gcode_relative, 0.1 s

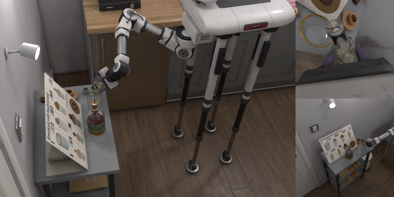R 769 105 109, 52 -39 -76, 41 -67 62, 59. Base. Camera 941 1514 1488, -21 -66 -72, -96 27 4

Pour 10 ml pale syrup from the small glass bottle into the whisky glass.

G91 G1 X-0.5 Y-0.9 Z-2.6 A-1.5 B0.8 C0.1 S48.8
